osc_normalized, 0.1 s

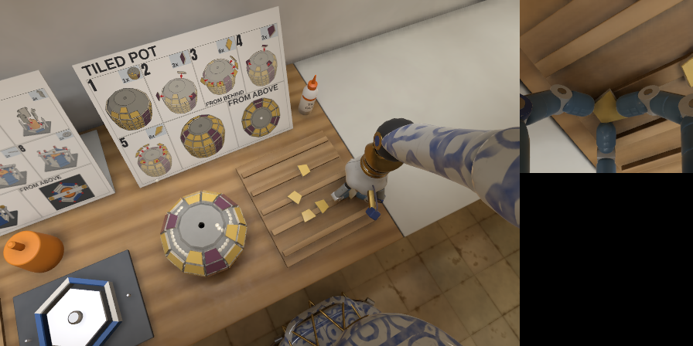R 478 -108 19, 0 -1 -100, 85 53 -1, 22, tips 0 -20 133, 16 9 132, -16 9 133. Base. Camera 357 241 713, 34 -22 -91, -44 -90 5

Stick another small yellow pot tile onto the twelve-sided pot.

[0.003, 0.024, 0.079, -0.013, -0.014, 0.000, 0.90, 0.000, 0.000, 0.000, 0.000, 0.000, 0.000, 0.000, 0.000, 0.000, 0.000, 0.000, 0.000]
